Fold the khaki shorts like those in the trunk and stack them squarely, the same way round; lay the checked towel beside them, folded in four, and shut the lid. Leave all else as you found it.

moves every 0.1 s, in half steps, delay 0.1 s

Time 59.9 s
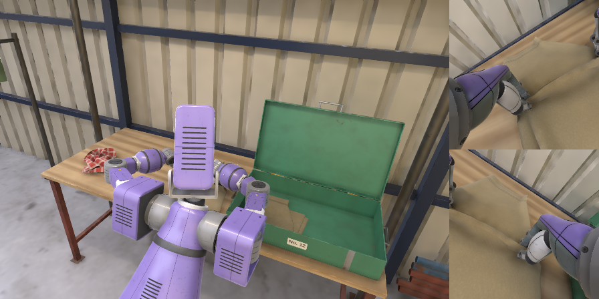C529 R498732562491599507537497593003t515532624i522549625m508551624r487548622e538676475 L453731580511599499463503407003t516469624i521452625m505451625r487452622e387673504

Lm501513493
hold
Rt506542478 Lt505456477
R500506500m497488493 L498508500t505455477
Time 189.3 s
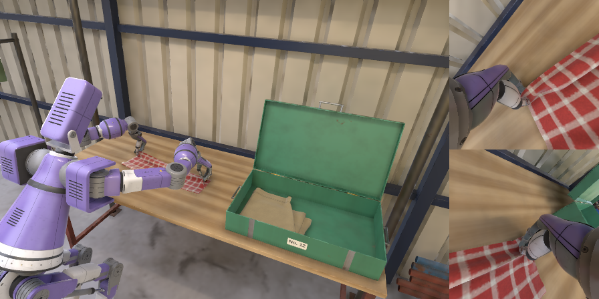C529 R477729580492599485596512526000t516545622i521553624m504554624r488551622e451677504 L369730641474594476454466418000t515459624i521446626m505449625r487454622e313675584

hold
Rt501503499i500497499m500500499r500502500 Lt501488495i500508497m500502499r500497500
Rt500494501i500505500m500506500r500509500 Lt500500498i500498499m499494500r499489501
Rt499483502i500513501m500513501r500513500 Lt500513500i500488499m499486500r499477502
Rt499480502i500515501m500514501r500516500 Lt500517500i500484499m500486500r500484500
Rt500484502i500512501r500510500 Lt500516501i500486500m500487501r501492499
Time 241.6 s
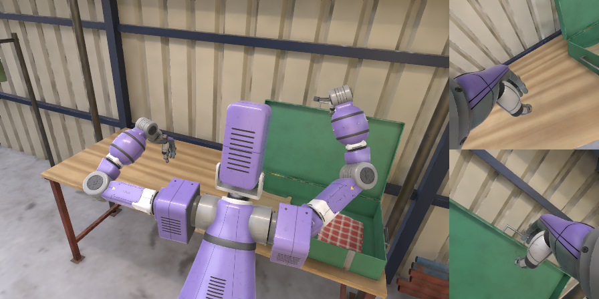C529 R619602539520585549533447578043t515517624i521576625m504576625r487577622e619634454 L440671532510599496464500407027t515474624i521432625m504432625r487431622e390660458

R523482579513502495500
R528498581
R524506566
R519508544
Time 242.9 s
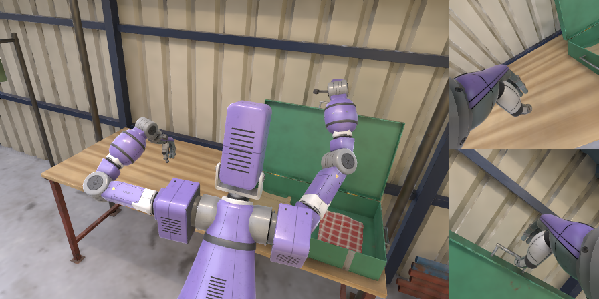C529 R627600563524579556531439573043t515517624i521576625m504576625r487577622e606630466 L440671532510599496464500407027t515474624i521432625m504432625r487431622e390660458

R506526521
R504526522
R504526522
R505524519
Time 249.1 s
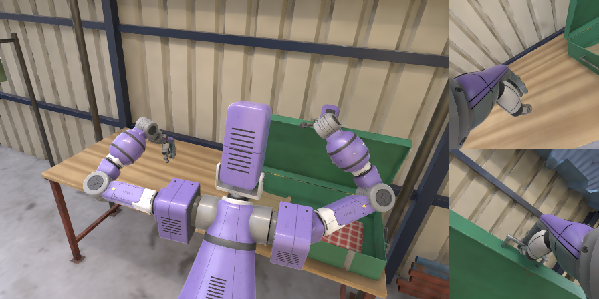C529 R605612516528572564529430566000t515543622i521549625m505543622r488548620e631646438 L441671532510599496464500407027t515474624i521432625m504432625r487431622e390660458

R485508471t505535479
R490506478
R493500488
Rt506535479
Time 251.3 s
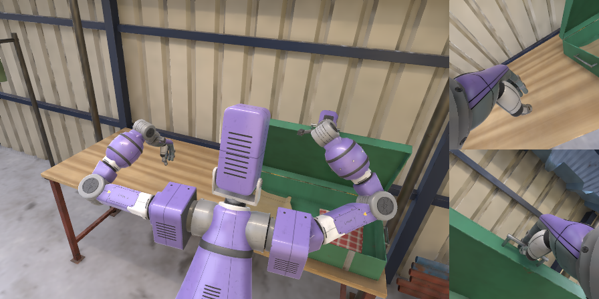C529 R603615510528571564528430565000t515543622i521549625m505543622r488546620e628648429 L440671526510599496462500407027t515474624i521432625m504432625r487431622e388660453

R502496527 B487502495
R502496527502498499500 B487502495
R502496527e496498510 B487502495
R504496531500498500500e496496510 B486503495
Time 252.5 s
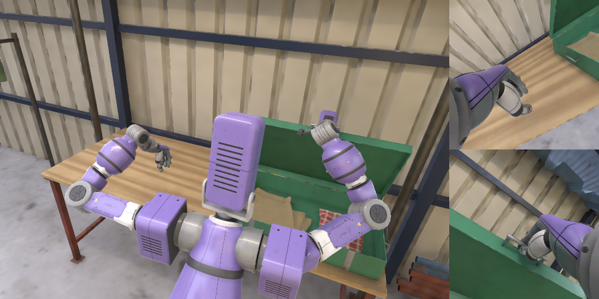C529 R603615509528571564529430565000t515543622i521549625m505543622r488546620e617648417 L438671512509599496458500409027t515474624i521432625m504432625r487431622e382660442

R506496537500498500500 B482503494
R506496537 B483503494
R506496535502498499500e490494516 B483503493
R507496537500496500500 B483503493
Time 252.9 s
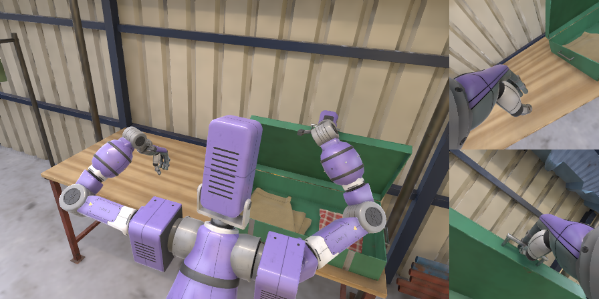C529 R603615509528571564529430565000t515543622i521549625m505543622r488546620e611648414 L436671506509599496456500410027t515474624i521432625m504432625r487431622e379660437

R506494535 B483503494
R508494534502498499500 B484503494
R506494535502498499500 B483503493
R506496535 B483503493
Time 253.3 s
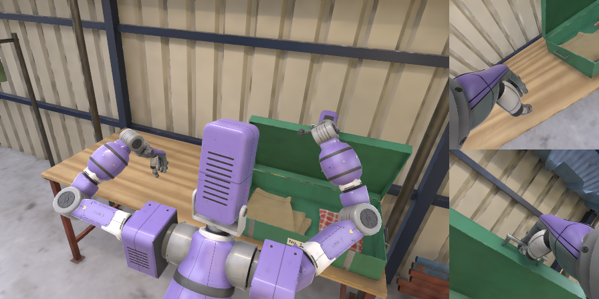C529 R603615509528571564528430565000t515543622i521549625m505543622r488546620e604647409 L435671500509599495454500411027t515474624i521432625m504432625r487431622e376660432

R507496532500498500500 B483502494
R508494532 B484502494
R509494534502498499500 B485503494
R509494529 B485503494
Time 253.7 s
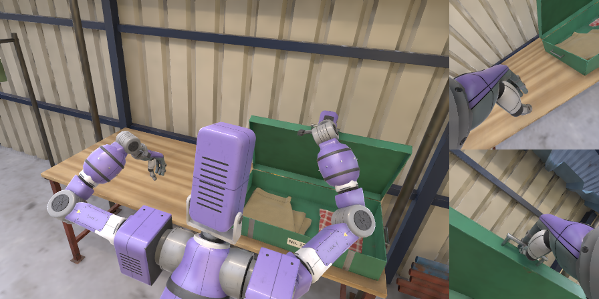C529 R603615509528571564528430566000t515543622i521549625m505543622r488546620e597646406 L434671495509599495452500412027t515474624i521432625m504432625r487431622e374660428

R508494528 B485502495
R508494527501498502500 B486502495
R507494526 B486503495
R507494526500498500500 B487503495
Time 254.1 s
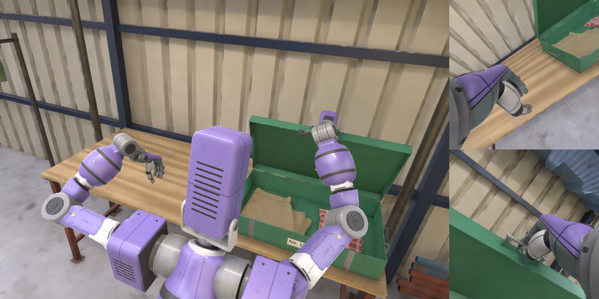C529 R603615509528571564528430565000t515544622i521549625m505543622r488546620e590644403 L433671490509599495451500413027t515474624i521432625m504432625r487431622e372660424

R506494524 B487502495
R508494523 B488502495
R507494521502500499500 B489502495
R508494518502498499500 B489502496
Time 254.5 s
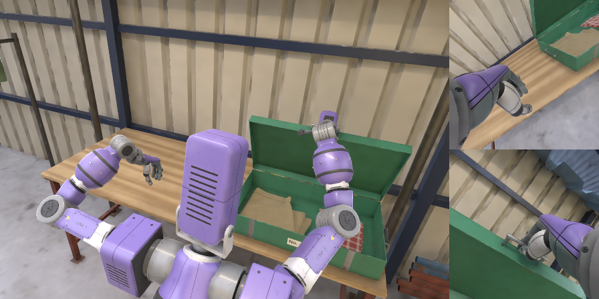C529 R603615509528572564529430566000t515544622i521549625m505543622r488546620e585643402 L432671487509599495450500414027t515474624i521432625m504432625r487431622e370660422

R507494517 B490501496
R508494514 B491501497
R508494514 B492501497
R509494511 B492502497
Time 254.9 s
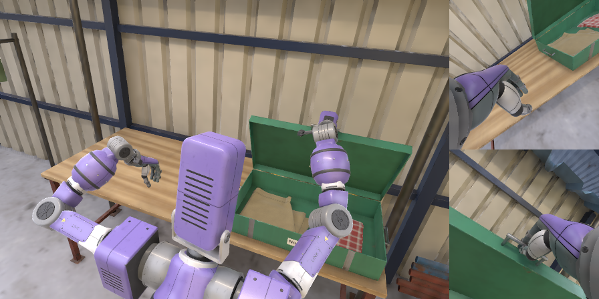C529 R603615509529571564528430565000t515544622i521549625m505543622r488546620e579641401 L431671483509599495449500414027t515474624i521432625m504432625r487431622e369660419

R508494509 B493502497
R506494506501500502500 B494501498
R506492506 B495500498
R507492503500498500500 B496500498
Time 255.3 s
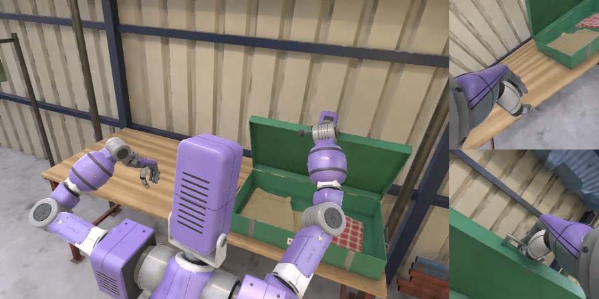C529 R603615509529571564529430565000t515544622i521549625m505543622r488546620e574640400 L430671481509599495448500415027t515474624i521432625m504432625r487431622e367660417

R507494500 B497501499
R508494498 B498501499
hold
hold
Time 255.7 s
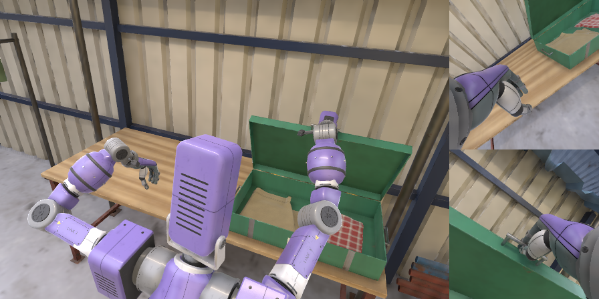C529 R603615509529571564528430565000t515544622i521549625m505543622r488545620e571638400 L430671480509599495448500415027t515474624i521432625m504432625r487431622e367660417

hold
R496500489500500500500
R490504476
R486510464503498501500
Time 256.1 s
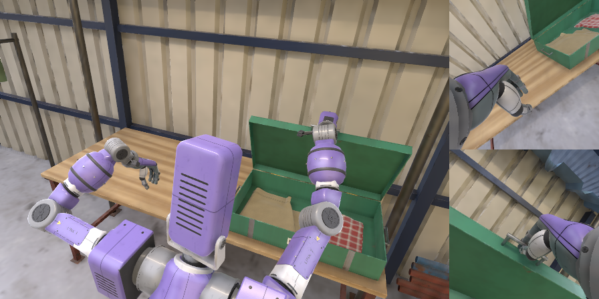C529 R602616508529571564528430565000t515544622i521549625m505543622r488545620e572639399 L430671480509599495448500415027t515474624i521432625m504432625r487431622e367660417

R480512459504498500500
R478516455
R478516455502500499500
R478516455502500499500
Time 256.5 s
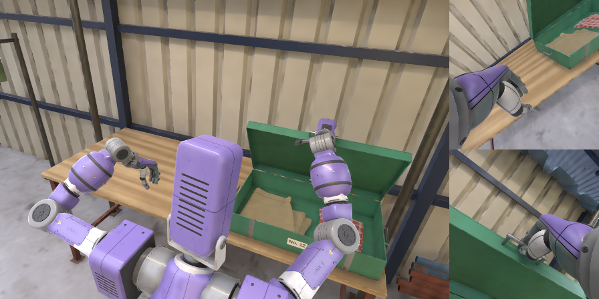C529 R598621499529569566527428563000t515544622i521549625m505543622r488545620e584649390 L430671480509599495448500415027t515474624i521432625m504432625r487431622e367660417

R479516457503498501500
R480518459
R480518459502500499500e527518463
R480520459
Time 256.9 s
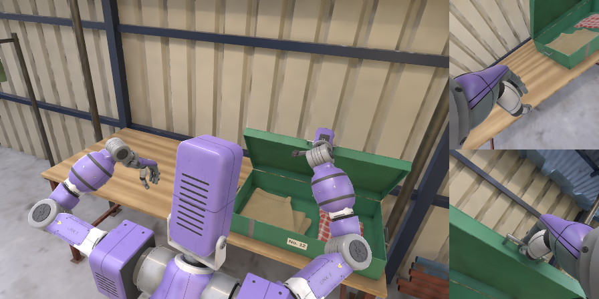C529 R595626491529568568527426562000t515544622i521549625m505543622r488545620e589655385 L430671480509599495448500415027t515474624i521432625m504432625r487431622e367660417

R480522459502500499500
R480522459
R481524460
R481524460502500499500
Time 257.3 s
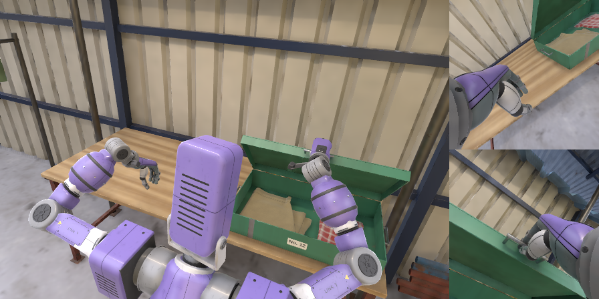C529 R592632484529566569526425561000t515544622i521549625m505543622r488545620e594660378 L430671480509599495448500415027t515474624i521432625m504432625r487431622e367660417

R481524460
R482526462502500499500
R483526464
R481526465502500499500
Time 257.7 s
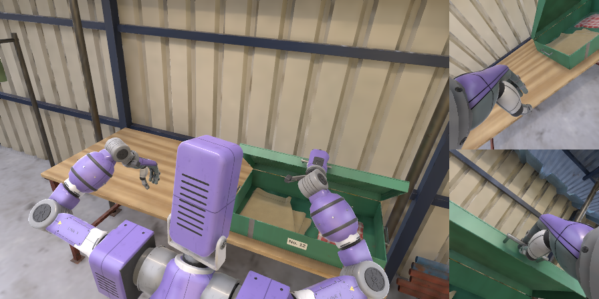C529 R588641476530565570526424559000t515544622i521549625m505543622r489545620e598667369 L430671480509599495448500415027t515474624i521432625m504432625r487431622e367660417

R481528465
R483528464502500499500e510514466
R481530465e508512467
R482530466502500499500e506514468
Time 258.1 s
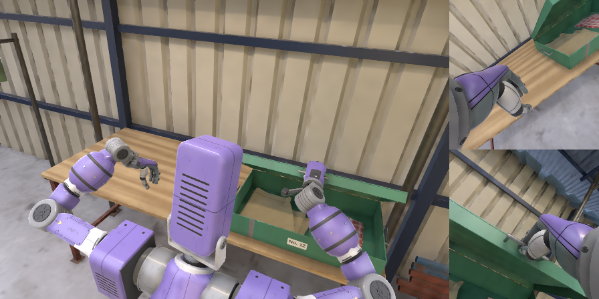C529 R586648470530563571525423558000t515544622i521549625m505543622r489545620e600670364 L430671480509599494448500415027t515474624i521432625m504432625r487431622e367660417

R483530468e506516468
R483532468502500499500e506516468
R483534468e505516469
R485532472502500499500e505516469
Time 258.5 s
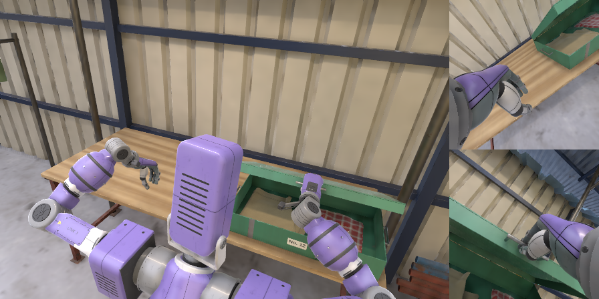C529 R584657464531562572525422557000t515544622i521549625m505543622r489545620e601674357 L430671480509599494448500415027t515474624i521432625m504432625r487431622e367660417

R485532472503500498500e501514474
R485536472e501514474
R486538473e501514474
R486536473502500499500e499514475
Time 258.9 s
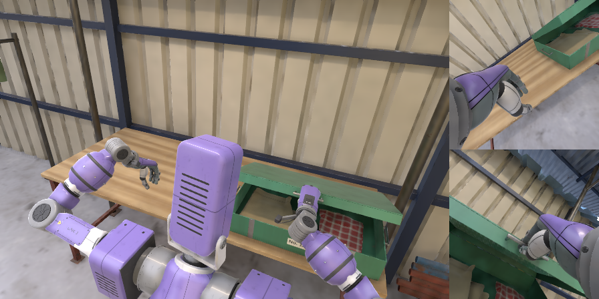C529 R581667459531561573524421556000t515544622i521549625m505543622r488545620e601679349 L430671480509599494448500415027t515474624i521432625m504432625r487431622e367660417

R487536475e499514475
R486540476502500496500t507535478i497475486e497514476
R487540478e498514478
R489542478502500499500e497516479
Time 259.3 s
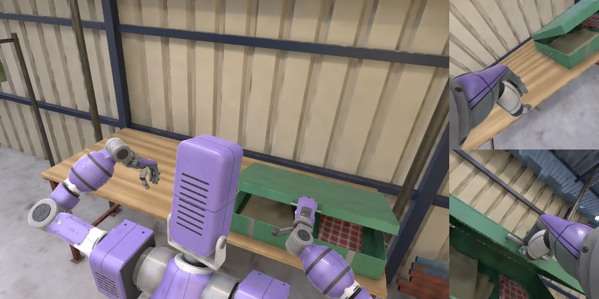C529 R580676456532559574523419554000t515544622i521549625m505543622r488545620e601682345 L430671480509599495448500415027t515474624i521432625m504432625r487431622e367660417

R490542480e496516481
R490544480502502499500t506534480e496516481
R490544483e495516484
R490544483502500499500e495516484
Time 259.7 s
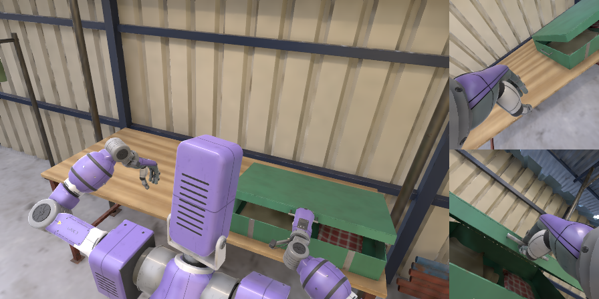C529 R579686453532558575523418553000t515544622i521549625m505543622r488546620e600685341 L430671480509599495448500415027t515474624i521432625m504432625r487431622e367660417

R491544485503500498500t506534479e495516484
R492536486e496514489
R494524490e496510493
R495512491e498504497
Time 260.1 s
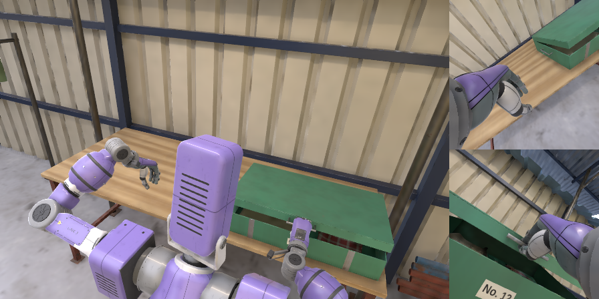C529 R578695451532556576522417551000t515544622i521550625m505543622r488546620e598690338 L430671480509599495448500415027t515474624i521432625m504432625r487431622e367660417

Re499500498
hold
hold
R496502493
R495506491
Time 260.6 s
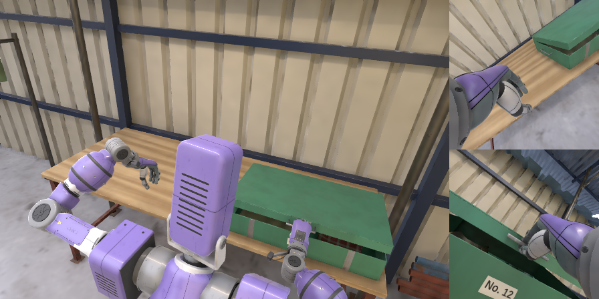C529 R578696451532556576522417551000t515544622i521550625m505543622r488546620e598690338 L430671480509599495448500415027t515474624i521432625m504432625r487431622e367660417

R495512491
R495516491
R495518491502500499500
R495518491
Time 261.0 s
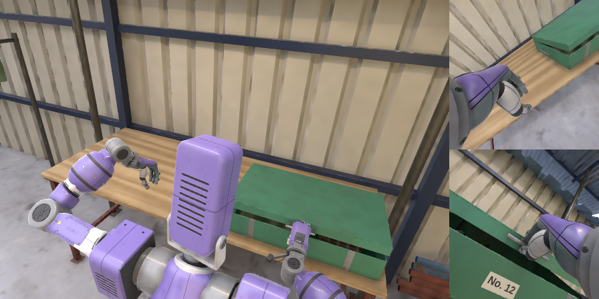C529 R578698451532556576522417551000t515544622i521550625m505543622r488546620e598691337 L430671480509599495448500415027t515474624i521432625m504432625r487431622e367660417

R495518491
R495518491
R495520491
R495518491
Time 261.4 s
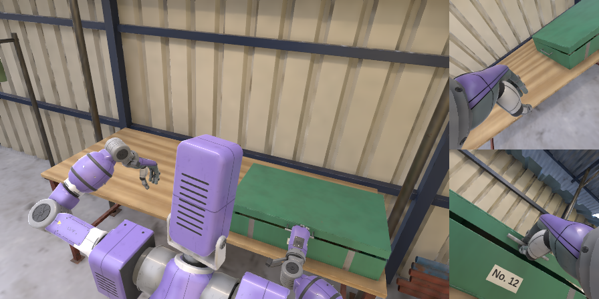C529 R578703451532555577522416550000t515544622i521550625m505543622r488546620e597693336 L430671480509599495448500415027t515474624i521432625m504432625r487431622e367660417

R496514493
R496510493501502497500e498502501
Re501500502
hold
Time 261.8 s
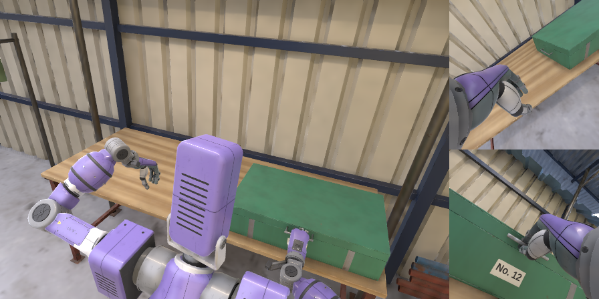C529 R577706450533554577521416549000t515544622i521550625m505543622r488546620e596694337 L430671480509599495448500415027t515474624i521432625m504432625r487431622e367660417

R496504493498500501500
hold
Ri497474486
R497506495t504526486i497480490m500495497r500497498
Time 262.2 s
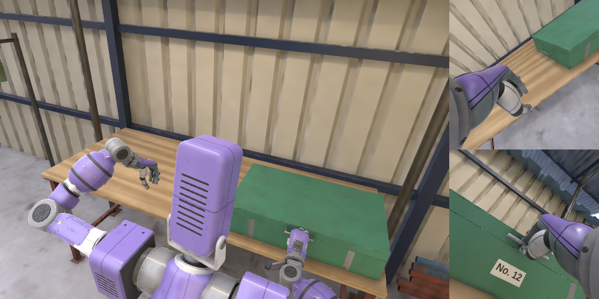C529 R577706451533554578522416549000t515545622i521550625m505543622r488546620e596694337 L430671480509599495448500415027t515474624i521432625m504432625r487431622e367660417

Rt501509496i499493497m500498499r500499500
Rt500499500i499500500m499500500r500501500
Rt499499500i499500500m499501500r500501500
Rt499498500i500500499m500502500r500501499
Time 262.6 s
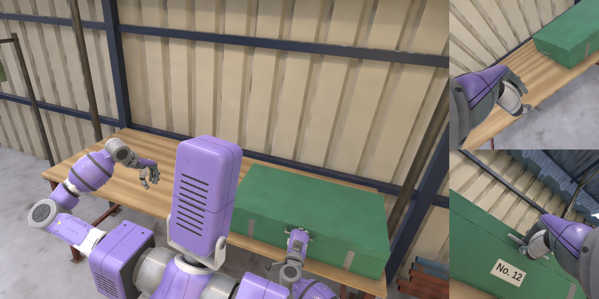C529 R577706450533554578521416549000t516544622i522552626m505543622r488547621e596694337 L430671480509599495448500415027t515474624i521432625m504432625r487431622e367660417

Rt499498500i500501499m500503500r500502499
Rt499493501i500506500m500509501r499508501
Rt499486502i500511500m500516503r500512500
Rt499484502i500511500m500518503r501515500
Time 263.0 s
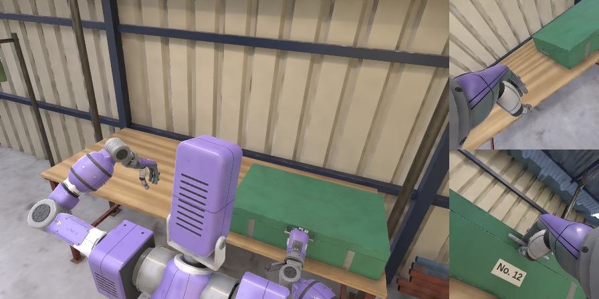C529 R577706450533554578521416549000t516542622i522556626m504547622r487552621e596694336 L430671480509599495448500415027t515474624i521432625m504432625r487431622e367660417

Rt500490501m500513501r501511500
hold
Rm500503500r499502501
hold
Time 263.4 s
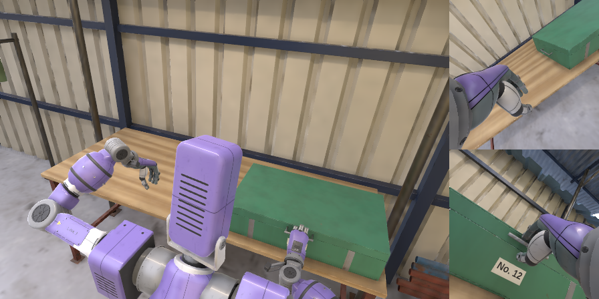C529 R577706450533554577522416550023t515527624i522566626m504565625r488566621e596694336 L430671480509599495448500415027t515474624i521432625m504432625r487431622e367660417

hold
hold
R496490489494500501500
R491480477487500506500
R489476474480500510500
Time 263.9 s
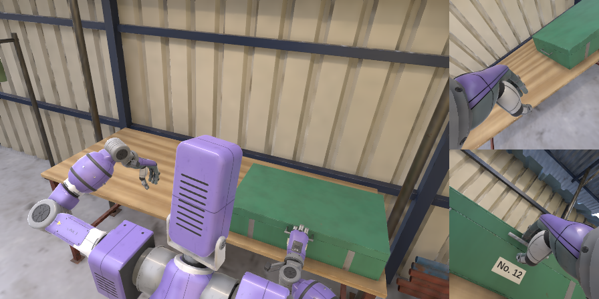C529 R577706449533556576522417551025t515527624i522567626m504567625r487567622e597693336 L430671480509599495448500415027t515474624i521432625m504432625r487431622e367660417

R491478473472500512500
R493478474469500511500
R495478477471500513500
R504480479471500513500
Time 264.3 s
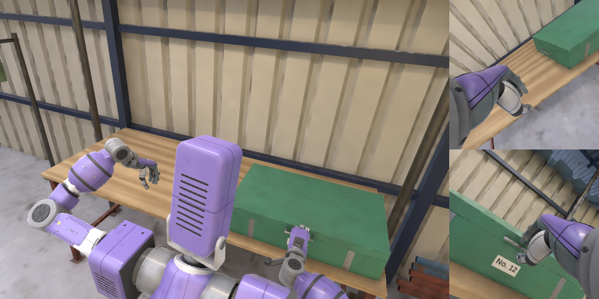C529 R575701443528571564528430565025t515527624i522567626m504567625r487567622e599686334 L430671480509599495448500415027t515474624i521432625m504432625r487431622e367660417

R514478480471500513500
R523474477471500513500
R532470471471500513500
R540464466471500513500
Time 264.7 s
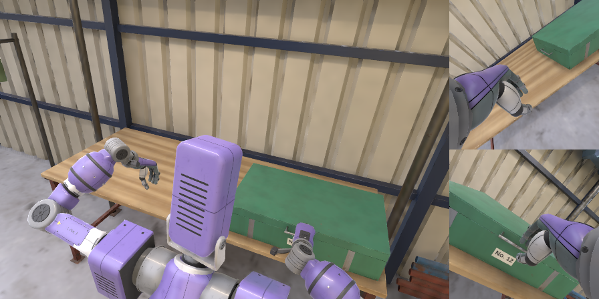C529 R578696436519587545535451580025t515527624i522567626m504567625r487567622e601674331 L430671480509599495448500415027t515474624i521432625m504432625r487431622e367660417

R545462466472500512500
R547462465472500512500
R548462464473500514500
R550460463479500515500
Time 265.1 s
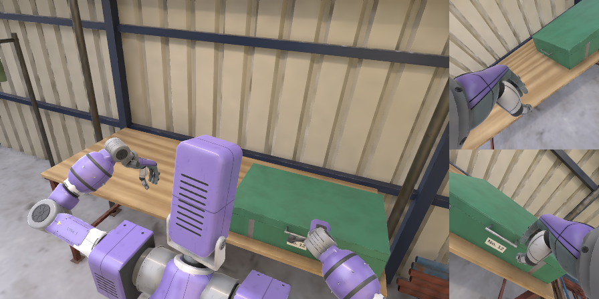C529 R587688428511596526538472588025t515527624i522567626m504567625r487567622e601667326 L430671480509599495448500415027t515474624i521432625m504432625r487431622e367660417

R552456462484500516500
R554456463486500515500
R556458461485500514500
R556458461487502513500
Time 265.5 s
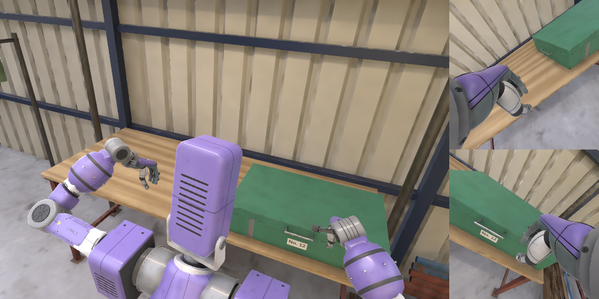C529 R598679419499599514540488591025t515527624i522567626m504567625r487567622e600664322 L430671480509599495448500415027t515474624i521432625m504432625r487431622e367660417

R553460464488502512500
R544468471490500511500e504492507
R531478481492500507500e502492508
R515488491
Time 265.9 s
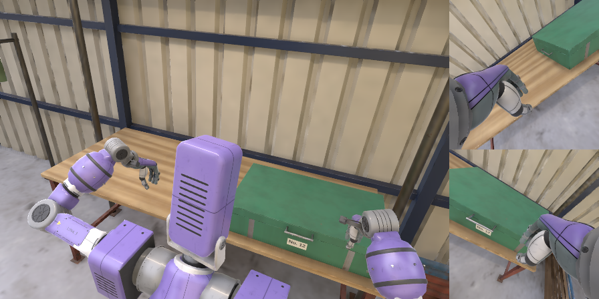C529 R607672412491599506541498591025t515527624i522567626m504567625r487567622e600662322 L430671480509599495448500415027t515474624i521432625m504432625r487431622e367660417

hold
hold
E501502
E509518
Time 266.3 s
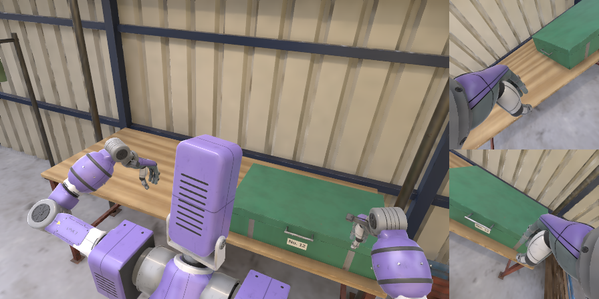C529 R609671411491599505542500591025t515527624i522567626m504567625r487567622e601662323 L430671480509599495448500415027t515474624i521432625m504432625r487431622e367660417

E521542
E532563
E533565
E523546
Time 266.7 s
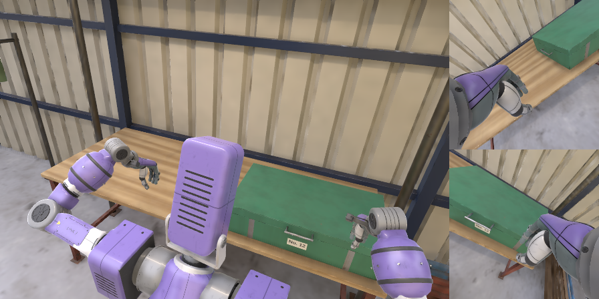C529 R609671411491599505542500591025t515527624i522567626m504567625r487567622e601662323 L430671480509599495448500415027t515474624i521432625m504432625r487431622e367660417

hold
hold
hold
hold
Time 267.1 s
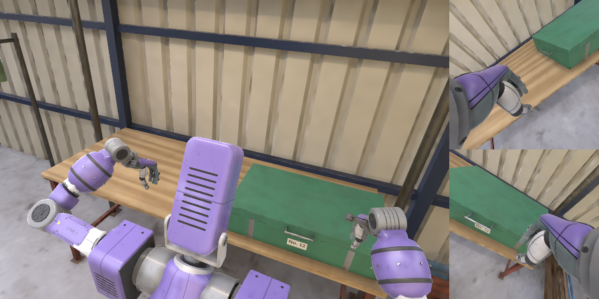C529 R609671411491599505542500591025t515527624i522567626m504567625r487567622e601662323 L430671480509599495448500415027t515474624i521432625m504432625r487431622e367660417

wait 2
Rt500497500i499503499m500503500r500503500 Lt500503500i500497500m500497500r500498500
Rt500491500i499509499m500509500r500509500 Lt500508500i500491500m500492500r500492500
Rt500486501i500514500m500514501r500512500 Lt500513500i500486500m500487500r500487500
Rt500483500i500516500m500516500r501514500 Lt500516500i500484500m500484500r500484500
Rt500482500i500517500m500517500r500516500 Lt500518500i500483500m500483500r500483500
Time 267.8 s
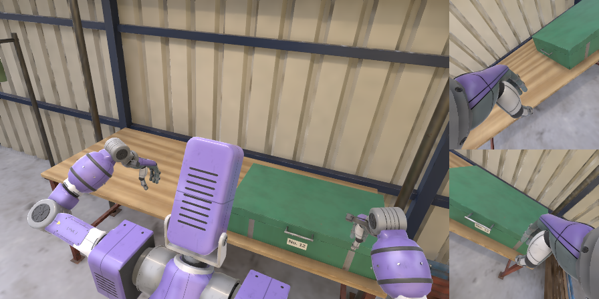C529 R609671411491599505542500591041t515519624i521575625m504575625r487575622e601662323 L430671480509599495448500415043t515482625i521424625m504424625r487424622e367660417

Rt500482500i500517500m500517500r500519500 Lt500518500i500483500m500483500r500483500
Rt500483499i500516500m500517500r500516499 Lt501518499i500483499m500483500r500484500
Rt500486499i500511500m500515500r500513499 Lt501514498i500488498m500486499r500486499
Ri500508499r500508500 Li500493499m500492500
